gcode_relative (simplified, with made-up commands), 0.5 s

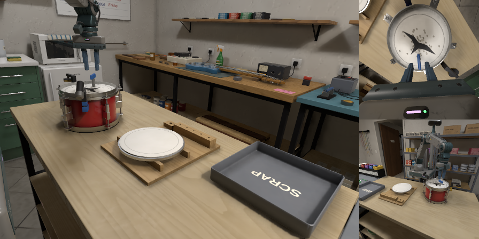R 509 436 222, 1 0 -100, -81 59 0, 30. Base. Camera 198 -491 381, 60 70 -37, 77 -63 6

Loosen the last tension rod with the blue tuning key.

G91 G1 X0.5 Y-0.4 Z-26.4 A0.0 B0.0 C-0.5 S30.0
